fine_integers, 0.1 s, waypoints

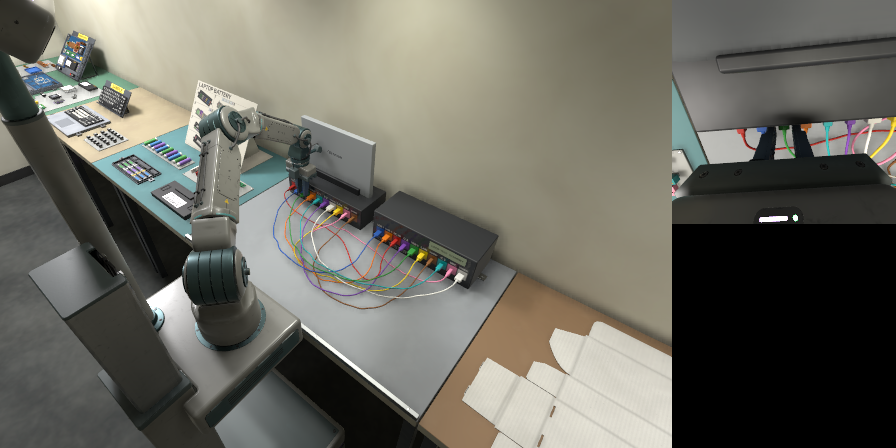R 616 298 66, 0 1 -100, -2 -100 -1, 22. Base. Camera -180 -532 890, 58 49 -66, 64 -77 -1
61561,29801,6550,-31352,346,19,2184,0,0,0

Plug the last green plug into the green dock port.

59152,27518,12686,-31374,362,-46,6336,46,0,4
